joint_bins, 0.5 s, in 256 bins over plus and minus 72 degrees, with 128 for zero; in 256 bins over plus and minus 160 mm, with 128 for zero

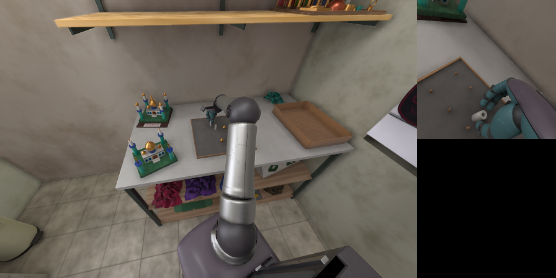R joints 34 50 12 65 9 32 -30, 692 -267 869, 0 0 -100, 100 -10 0, 25, tips 15 26 124, 24 67 126, 6 67 126, -10 40 66, -22 39 60. Torso joints 578. Base. Camera 14 114 1466, 62 -33 -71, -47 -88 0

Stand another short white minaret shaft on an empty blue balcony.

128 129 128 128 128 127 128 63 128 130 128 128 125 128 128 125 128 128 128 128 128 128 128 128 128 128 128
